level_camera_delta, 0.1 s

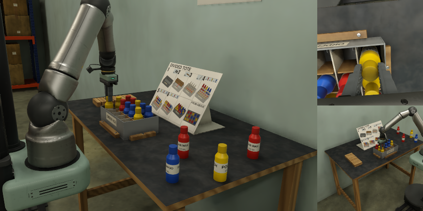R -236 356 1323, 0 100 0, -52 0 86, 26. Base. Camera 482, 0 28 96, 100 -1 0

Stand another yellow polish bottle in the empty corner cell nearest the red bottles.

R500509500500500500474 B500500500
